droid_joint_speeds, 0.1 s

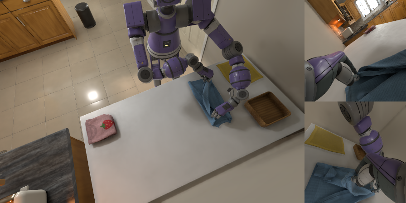R joints 77 3 -88 108 34 -65 35, 316 223 952, 10 7 -99, 35 93 10, 0, tips 17 41 123, 16 57 125, 7 45 63, -11 43 56. L joints 62 43 -57 54 -55 56 88, 540 238 840, 13 -28 -95, -37 88 -31, 0, tips 16 -41 123, 17 -56 125, 7 -45 63, -10 -43 56. Torso joints 493. Base. Camera 888 -149 1833, -47 -2 -88, 13 99 -9

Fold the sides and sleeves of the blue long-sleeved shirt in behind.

[-0.04, -0.07, 0.16, 0.00, -0.16, -0.35, 0.41, 1.00, 0.000, 0.000, 0.000, 0.000, 0.000, 0.000, 0.000, 0.000, 0.000, 0.000, 0.000, 0.000, 0.00, 0.00, 0.00, 0.00, 0.00, 0.00, 0.00, 1.00, 0.000, 0.000, 0.000, 0.000, 0.000, 0.000, 0.000, 0.000, 0.000, 0.000, 0.000, 0.000, 0.000, 0.000, 0.000, 0.00]
